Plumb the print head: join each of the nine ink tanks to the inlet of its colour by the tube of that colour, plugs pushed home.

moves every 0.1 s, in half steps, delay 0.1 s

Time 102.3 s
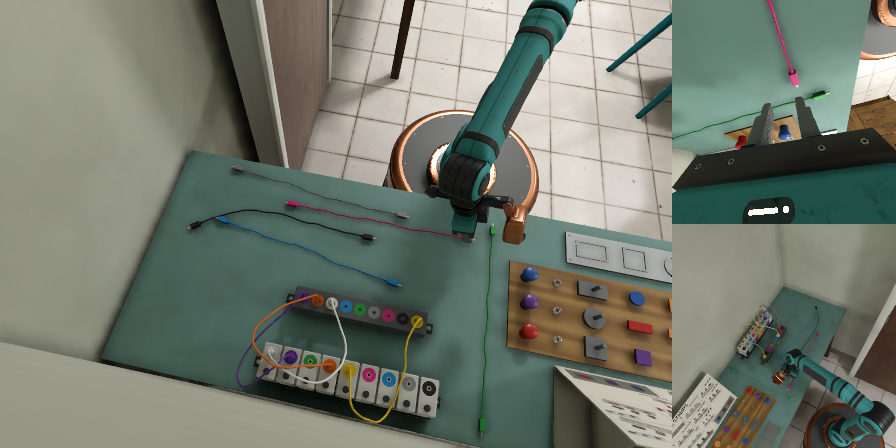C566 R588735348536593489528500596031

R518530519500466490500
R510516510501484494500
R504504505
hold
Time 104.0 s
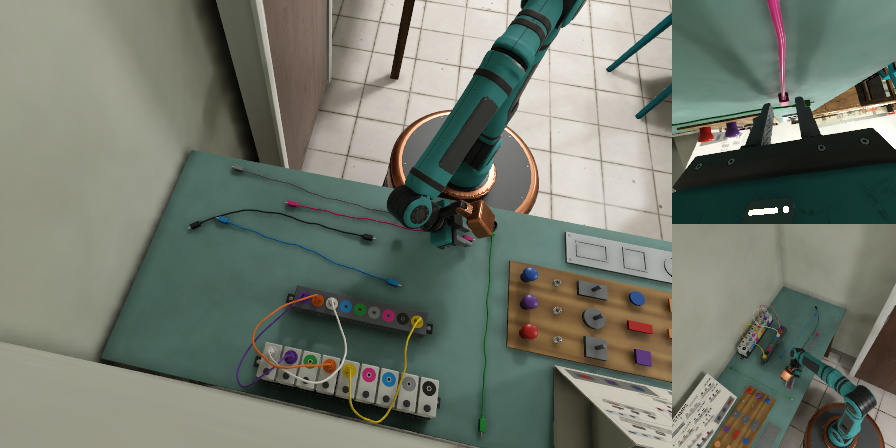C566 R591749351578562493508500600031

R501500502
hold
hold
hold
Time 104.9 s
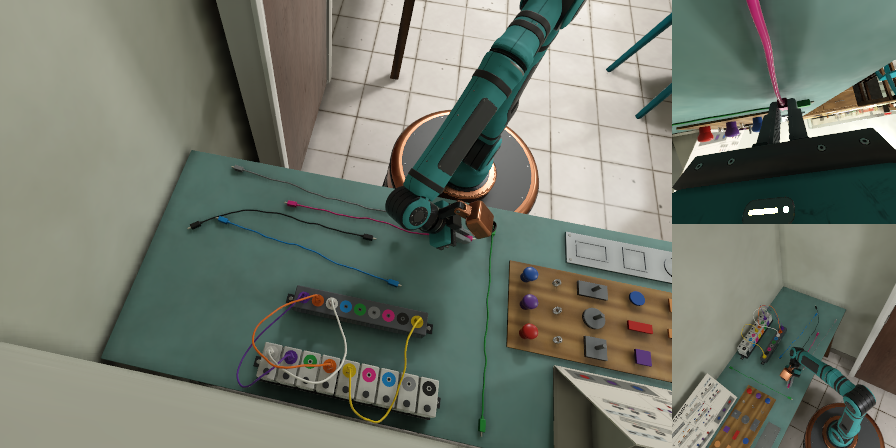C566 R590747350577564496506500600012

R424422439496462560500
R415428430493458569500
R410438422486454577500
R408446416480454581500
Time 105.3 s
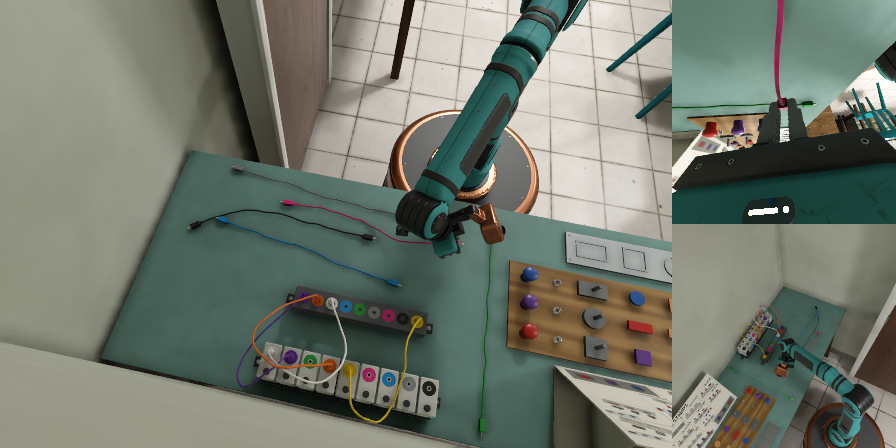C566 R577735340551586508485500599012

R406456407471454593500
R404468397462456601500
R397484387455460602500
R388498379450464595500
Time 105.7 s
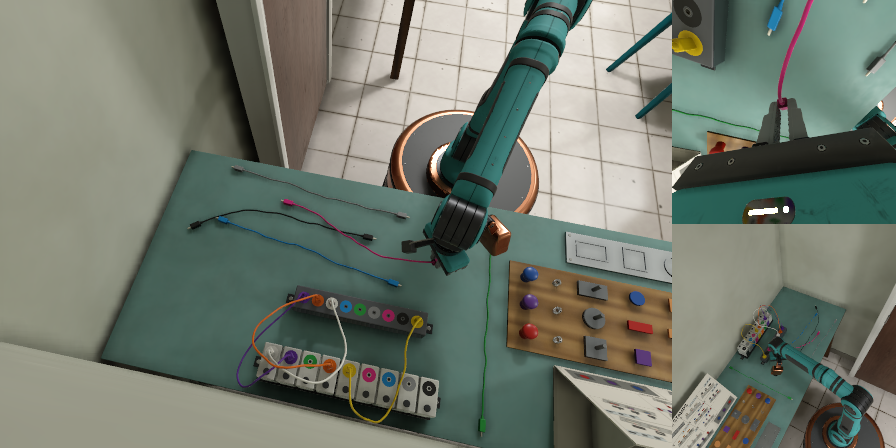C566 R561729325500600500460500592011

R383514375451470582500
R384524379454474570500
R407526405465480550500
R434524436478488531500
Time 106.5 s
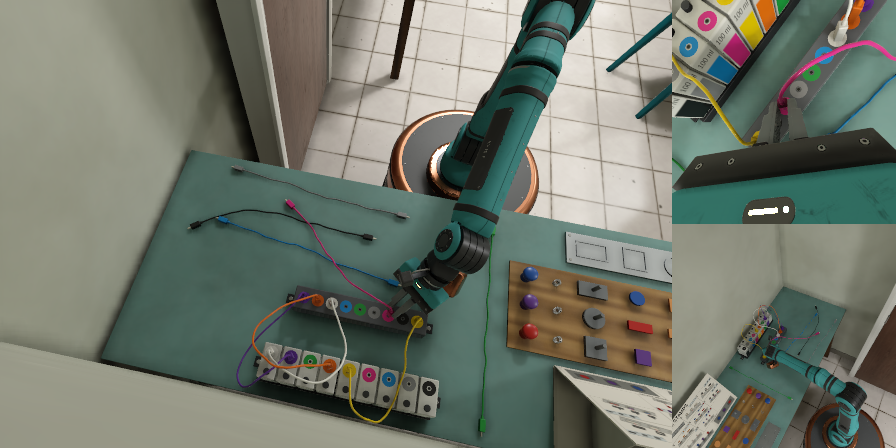C566 R535734299451580465442500581011

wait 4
R500498503
hold
hold
R500496503
R500498503
R498504501
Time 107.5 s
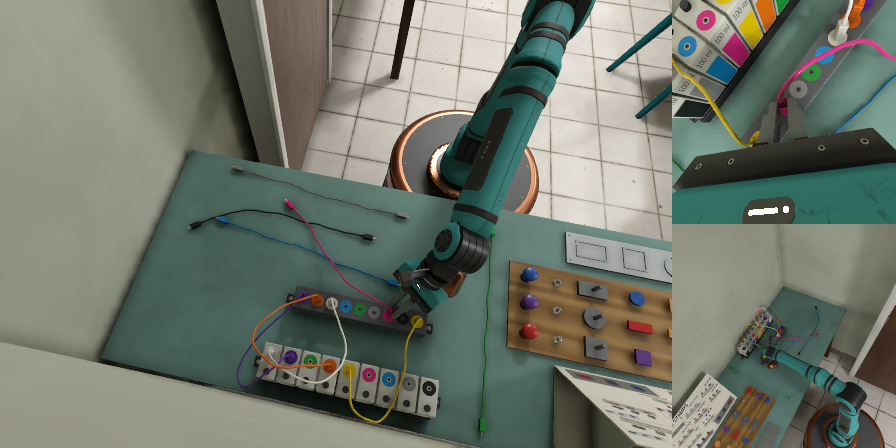C566 R535735299451580465442500581011

R498510501
R500514500
R500516500
R500520503
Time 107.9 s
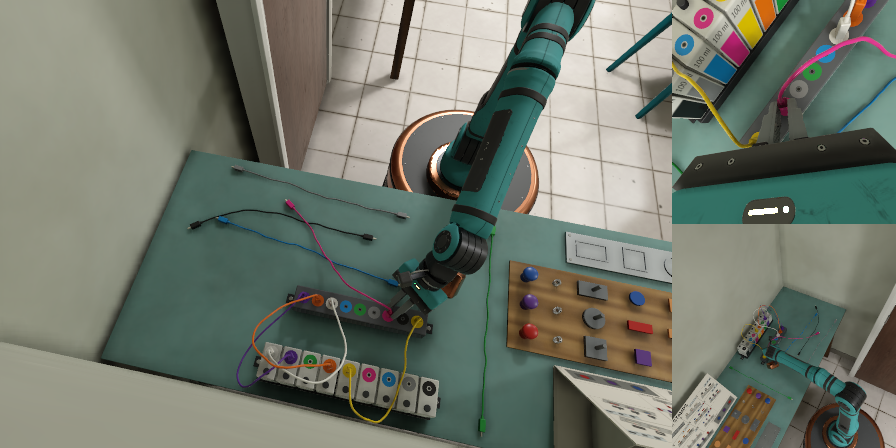C566 R535736298451579464442500581011

R500522503
R500522503
R500522503
hold
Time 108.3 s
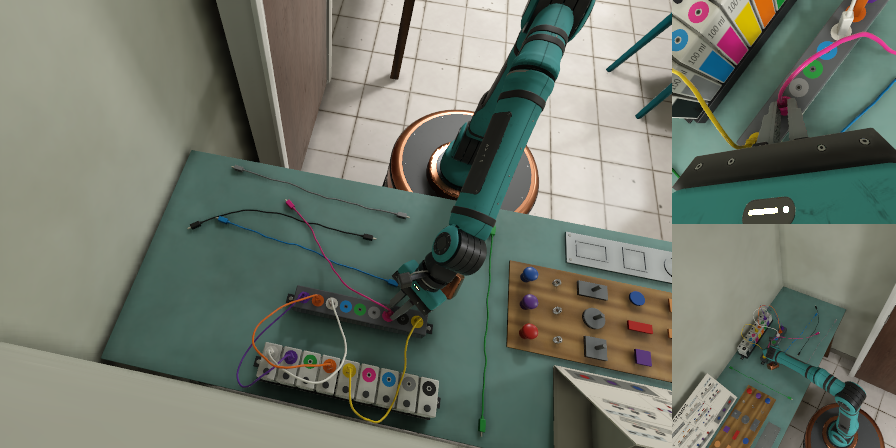C566 R535738298450579464442500581011

hold
hold
R500504503
R500494503
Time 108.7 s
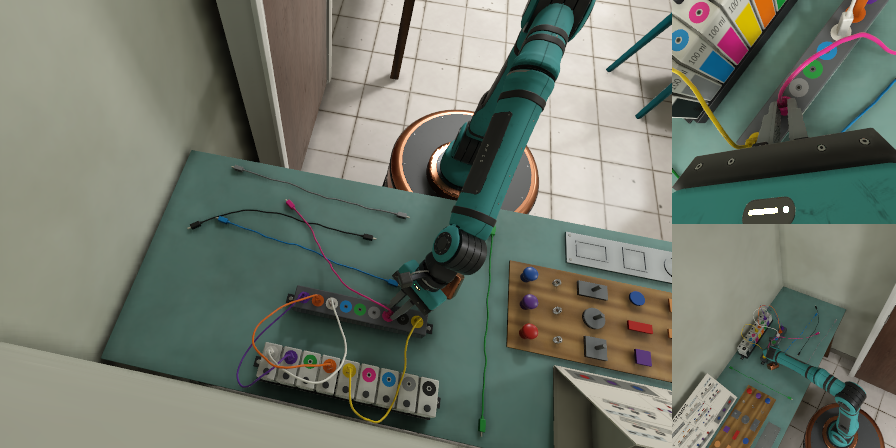C566 R535738298450578464442500581011

hold
R500492503
hold
hold
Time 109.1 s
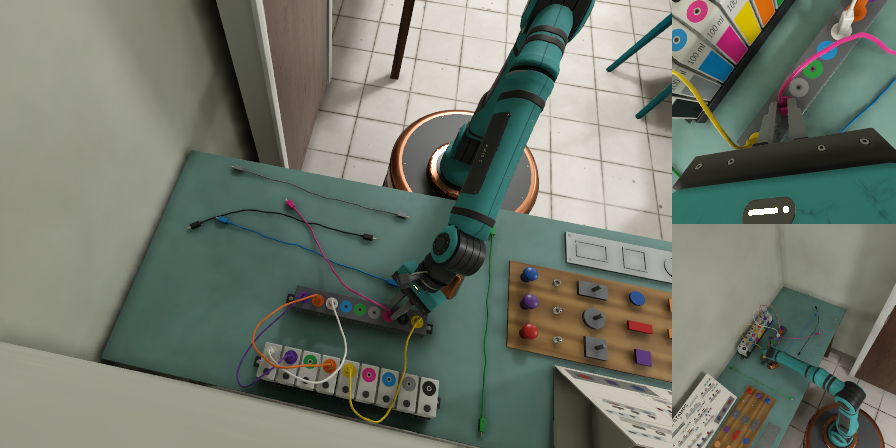C566 R535738298451580465442500581011

R500494503500500500510
R500494503498500501509
hold
R506492505
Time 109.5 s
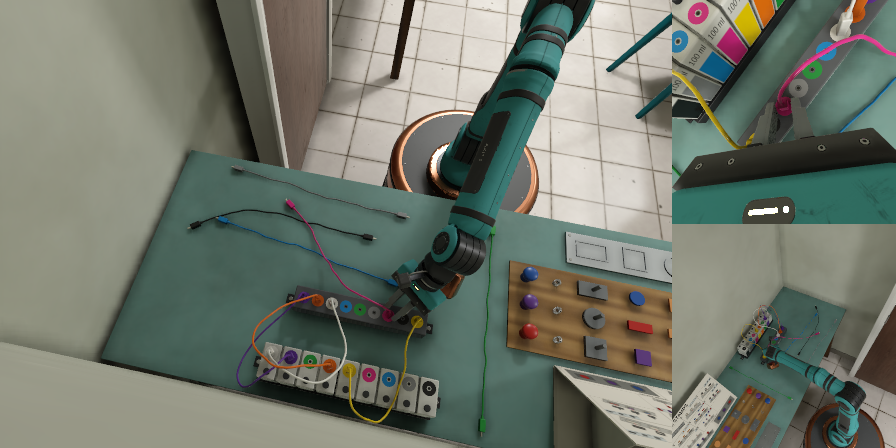C566 R534737299451580465442500581020

R517484513
R533462535505508494500
R550438565511518485500
R541428594520544463500
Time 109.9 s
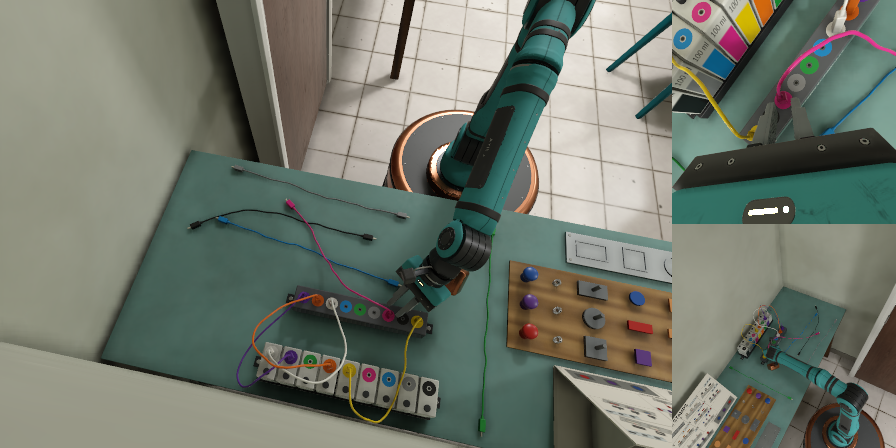C566 R538734302451581466443500582020

R516432612527570441500
R483450613525596425500
R460466602517610424500
R445484589504618438500
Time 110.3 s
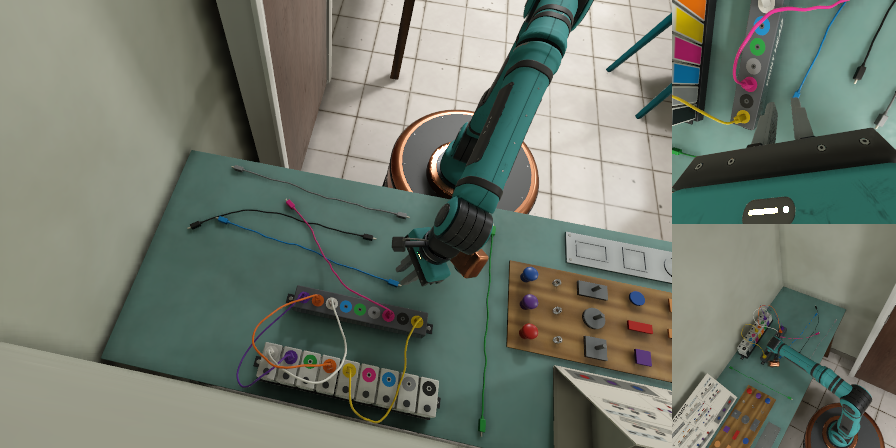C566 R540724319472596493480502598020

R436496576498620457507
R433506565495622472500
R432510559494622482500
R432510556491622487500
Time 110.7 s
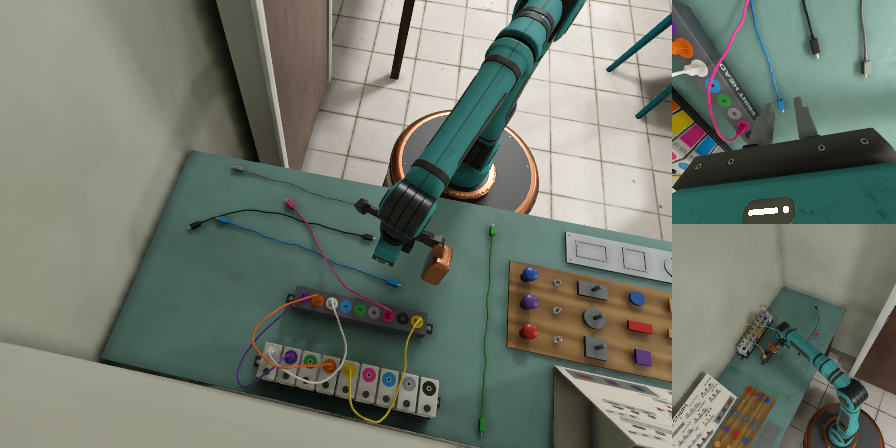C566 R530724331497600501548500588027

R430510557489622488500
R432512556487620492500
R429512556484620494500
R431512555484620499500
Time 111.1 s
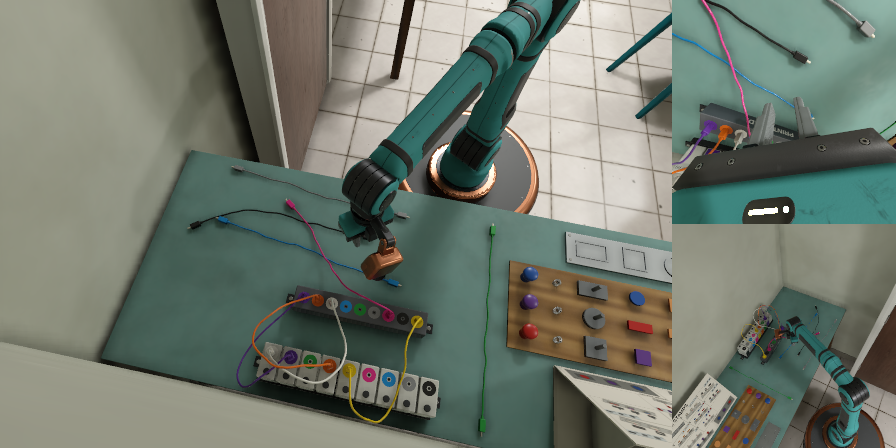C566 R518726340503600495593499535027

R431512555484622502500
R432510556484622504500
R434512555485620506500
R434510555485620511500
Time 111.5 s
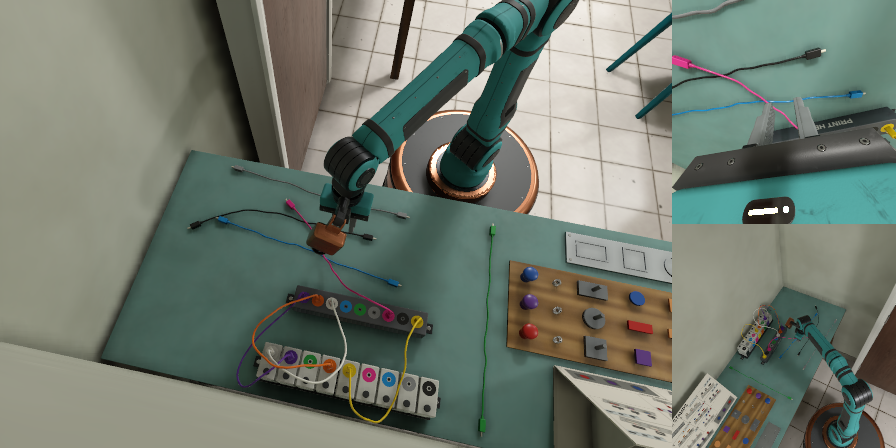C566 R508728348497599487597499475027

R431512555487620512500
R433512553489620515500
R431510555493620517500
R433512553496620518500
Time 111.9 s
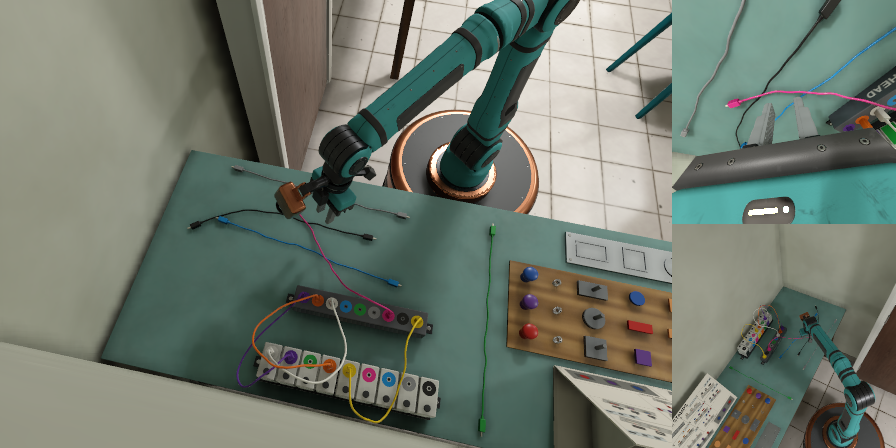C566 R496730358482597486558499418027

R433510553498622518500
R433510553501622519500
R431510555504620519500
R434518552507616517500
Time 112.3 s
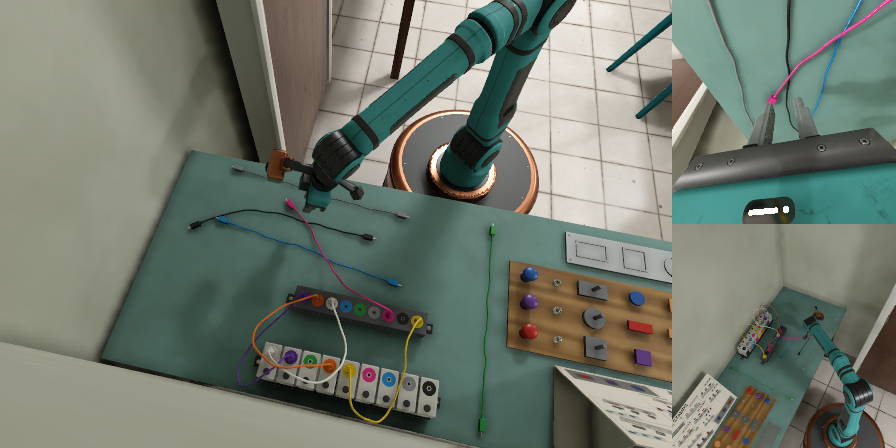C566 R484733368468595505482499402027

R439526549511608515500
R451532538511586512500
R467532526509558509500
R483522514506532505500
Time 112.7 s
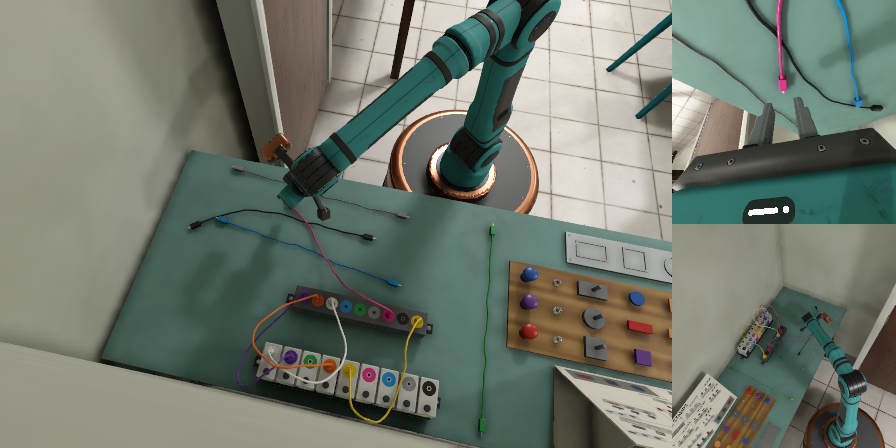C566 R474738376471592528430500428027

hold
hold
R503500500
hold
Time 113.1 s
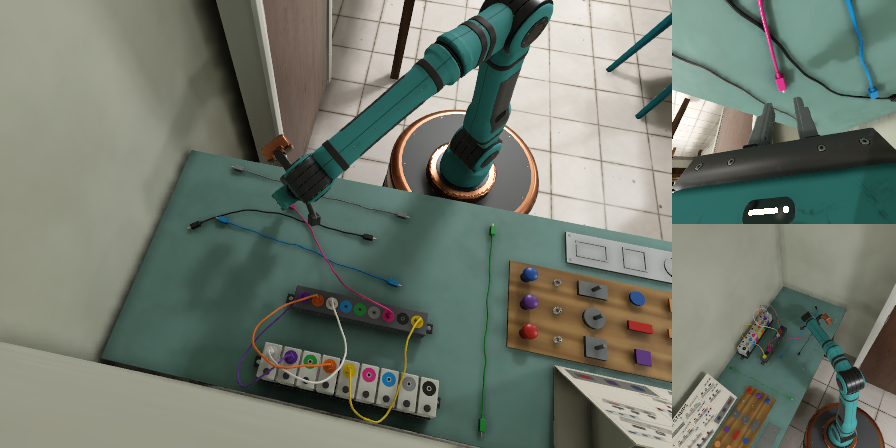C566 R472740377472591532424500435027

hold
hold
hold
R503496498
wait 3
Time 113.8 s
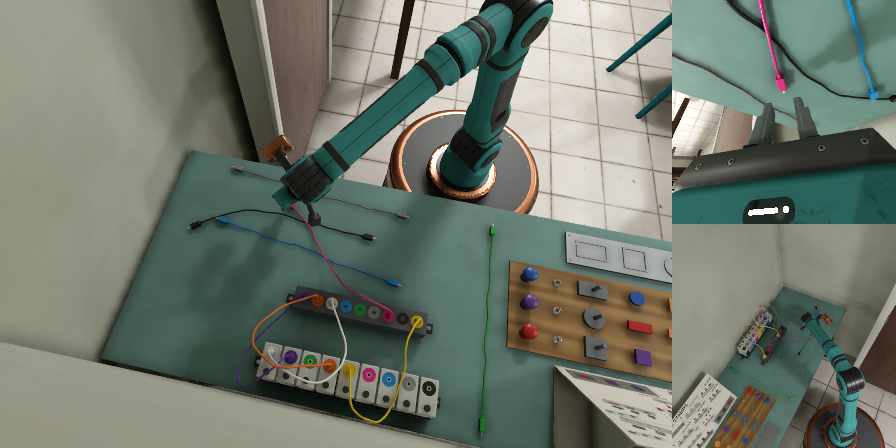C566 R472740377472591532424500435027

R503498500
R503500500504500505500
R503506500513500511500
R504518499529500526500
R504530499545500539500
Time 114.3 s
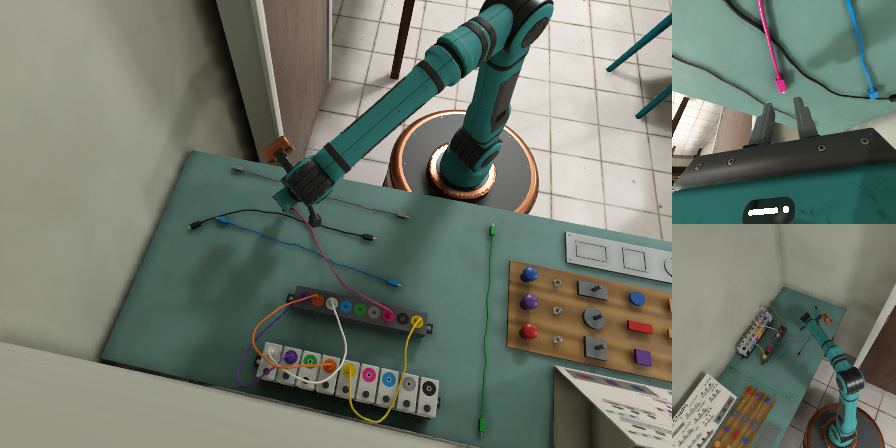C566 R473740377471589534424500435027

R505538496550500545500
R503538498546500541500
R502532499531500529500
R502524499
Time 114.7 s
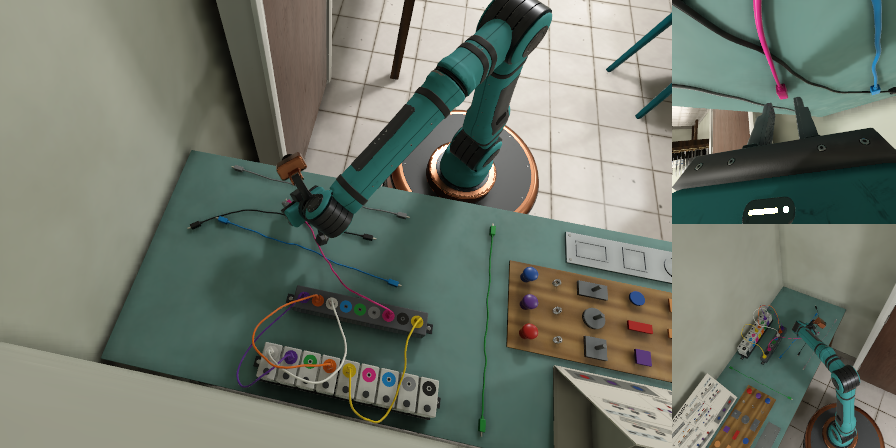C566 R473746376453569555424500435027

R503514500
R503506500501500502472
hold
R501498502
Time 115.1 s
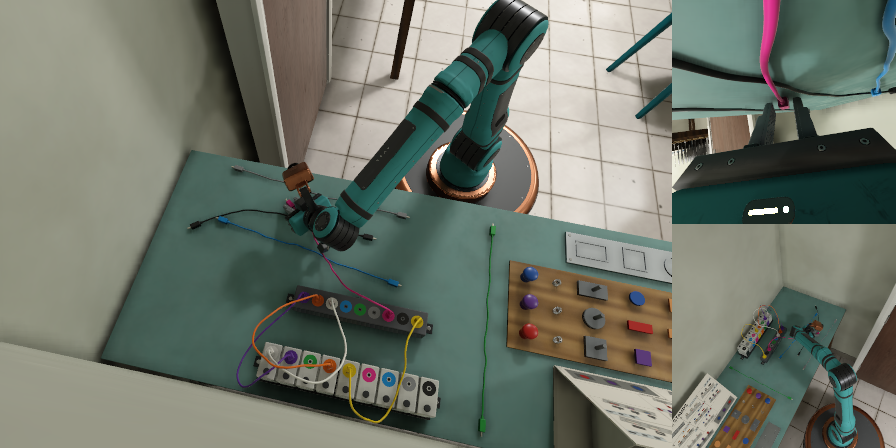C566 R473750376449562560424500435015

hold
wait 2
R507480493499492498500
R514460482498482497500
R528434460494456492500
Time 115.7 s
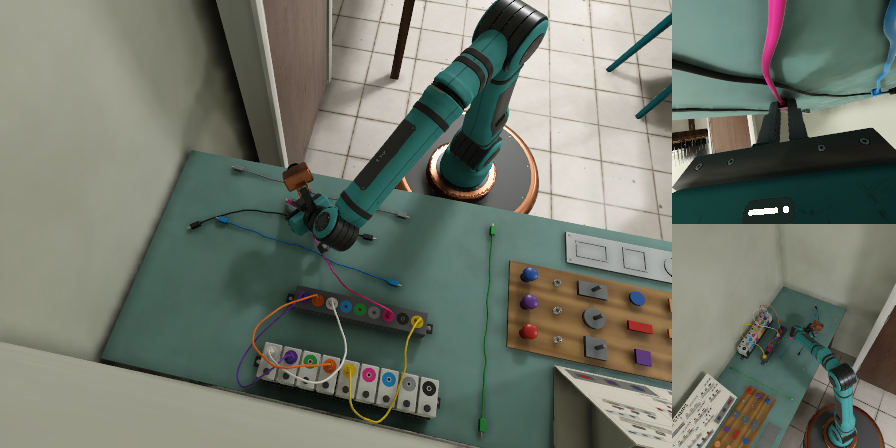C566 R473750376449562560424500435011

R543420440488430487500
R553420423486404481500
R559428414487390475500
R555438416490392475500
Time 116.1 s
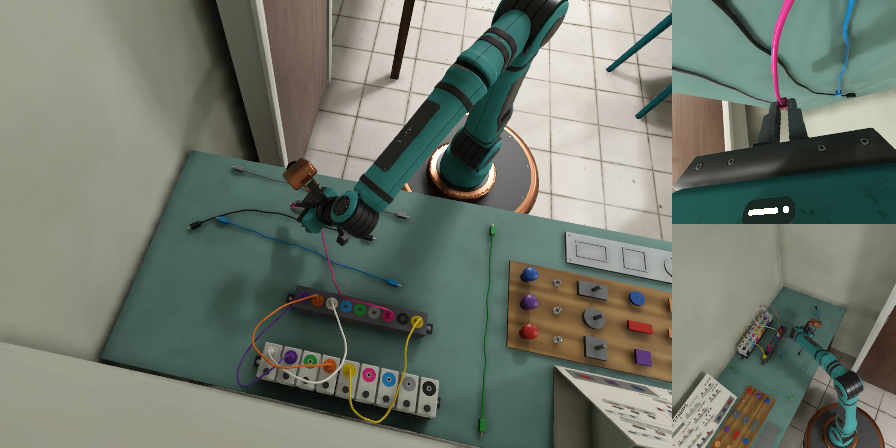C566 R477741369439567543443501418011

R550446422492400476500
R545450428496408478500
R541454434499412478500
R539456435502416479500
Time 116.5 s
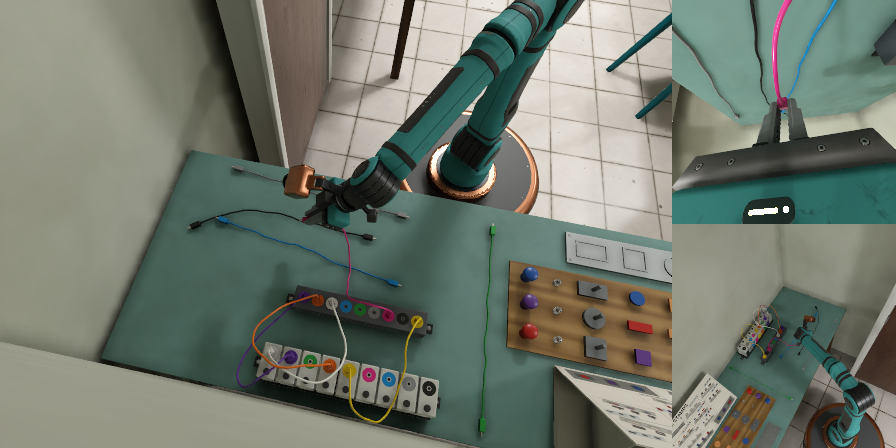C566 R487730354438579497506501400011

R540456436505416479500
R542456435508414480500
R545454428512408482500
R548450423516402481500
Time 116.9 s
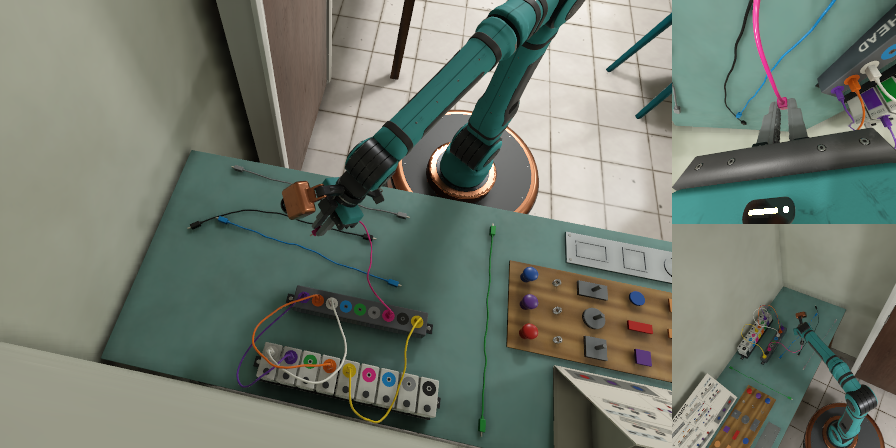C566 R493723344455586474552501415011

R554446417520394483500
R557442412523386484500
R559440408528380487500
R560440405529378492500
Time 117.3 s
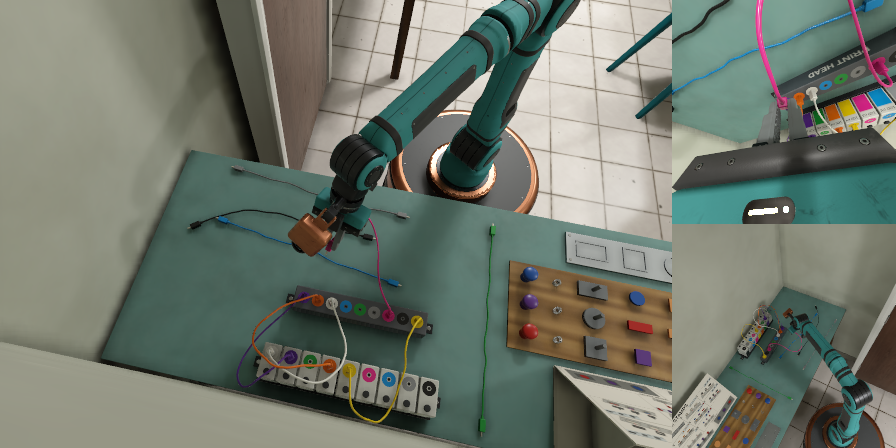C566 R501715330482592466590502457011

R560440405530378498500
R563440406531380502500
R561440407530380508500
R561440407528380512500
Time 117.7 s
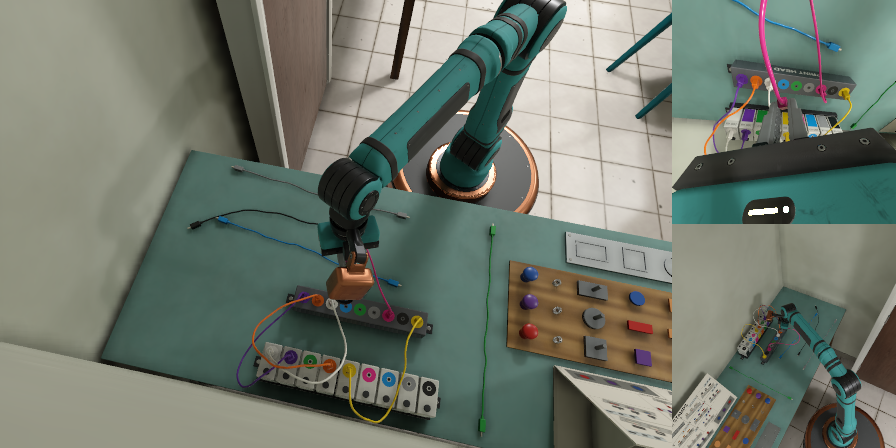C566 R510705315504598479597502526011

R561442407526380519500
R560444402524380527500
R558452396522382541500
R553464388521384556500
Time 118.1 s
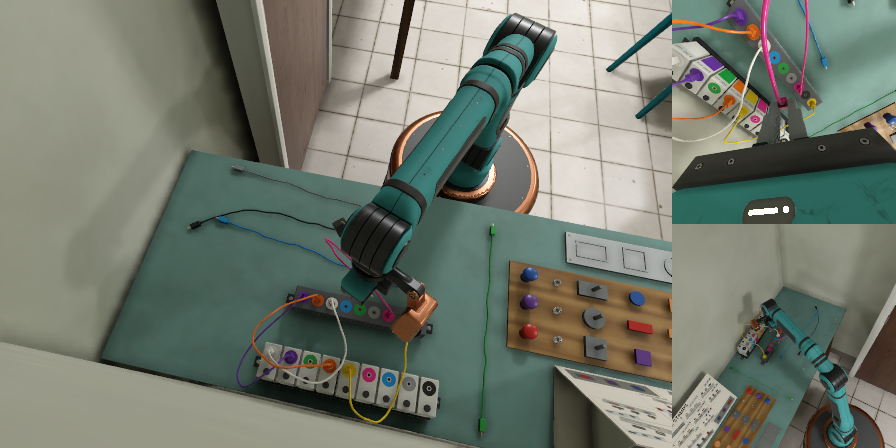C566 R520696299502600497557501582011

R542486381514392574500
R532510376505400585500
R511550386496418580500
R493586404489438567500
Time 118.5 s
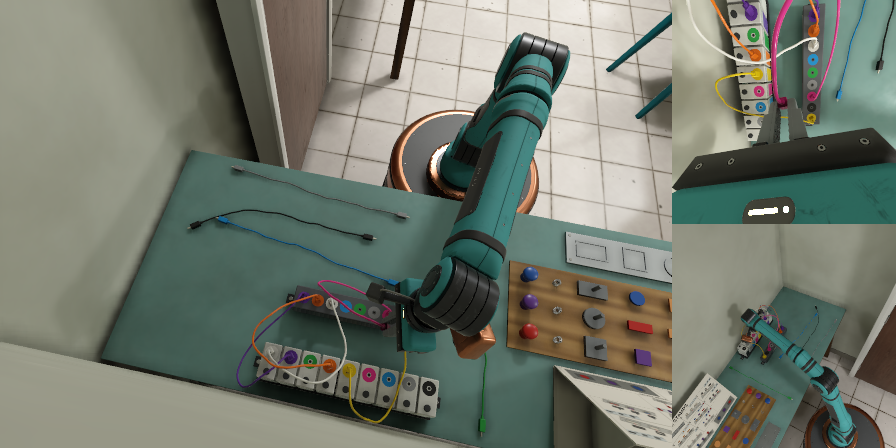C566 R527693279466594498497501600011

R474618433489460543500
R464630460
R470610482
R478576494
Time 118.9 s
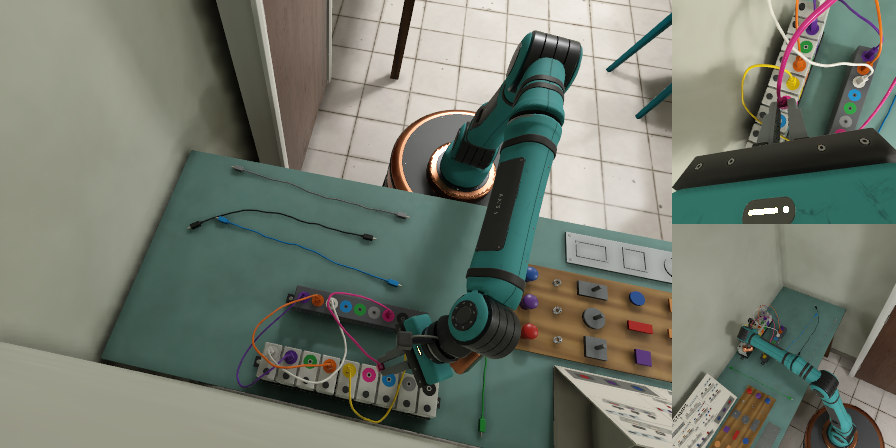C566 R524710266442579481468499595011

R488540501
R495516504
R498506504
hold
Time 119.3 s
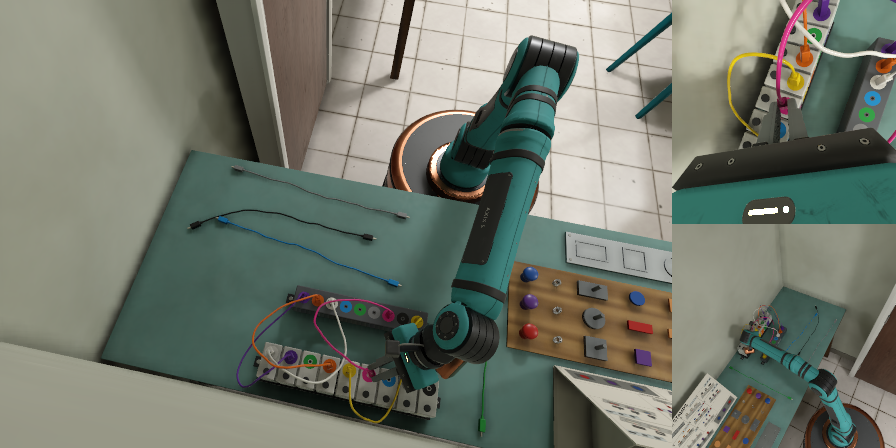C566 R521720264442579480467500595011

hold
hold
hold
hold
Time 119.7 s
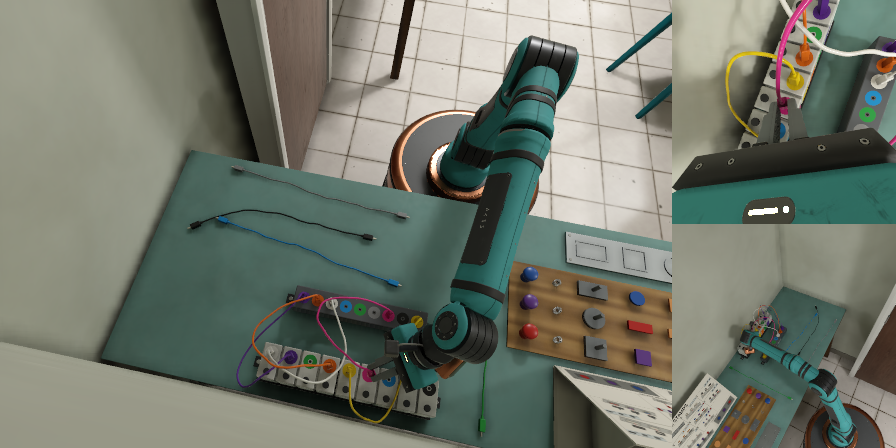C566 R521721265442579480467500595011

R498496504
R496496505
hold
hold
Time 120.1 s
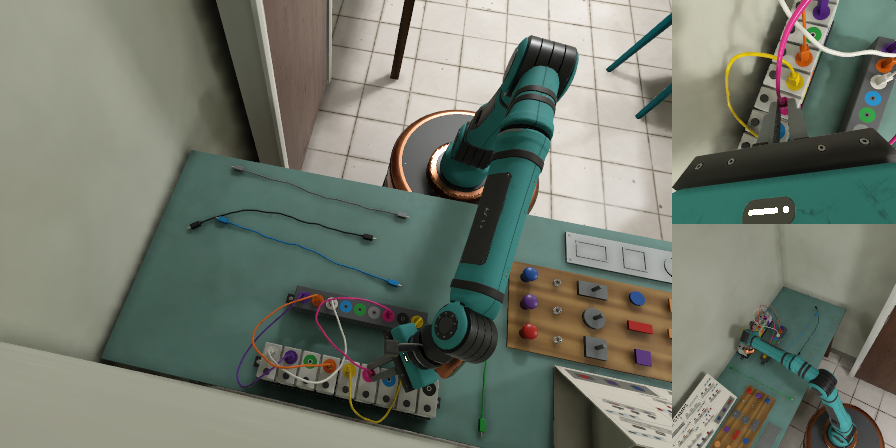C566 R521720265442579480468500595011

hold
R501502502
R502508499
R502514499
R500516500
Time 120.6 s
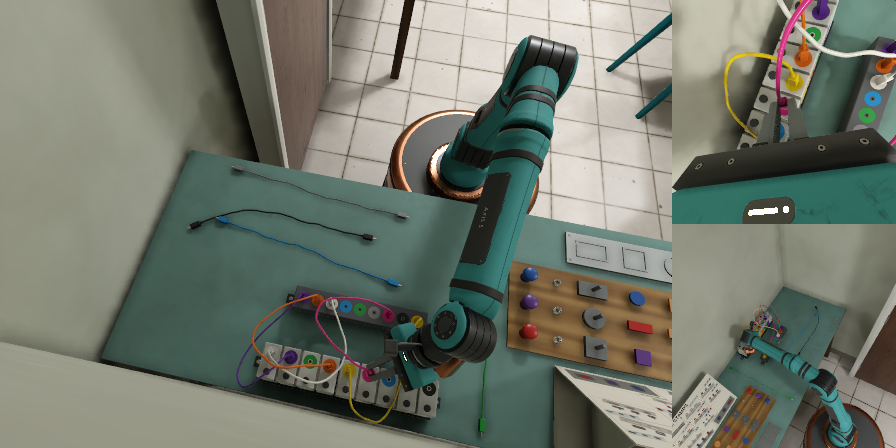C566 R521721265442579480468500595011

R500516503
R498520501
R498522501
R498522501
